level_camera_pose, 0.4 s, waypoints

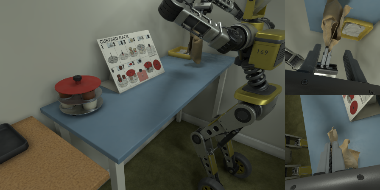R 357 143 1319, -43 73 -52, -74 4 67, 2. L 264 86 1202, 43 72 54, -78 0 62, 44. Base. Camera 463, 0 46 89, 100 0 0
R589536580457573448426504567002 L566522550543572554422500562044 B500500500

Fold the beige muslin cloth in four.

R589535580456571445421500562002 L567520552544571556421500562044
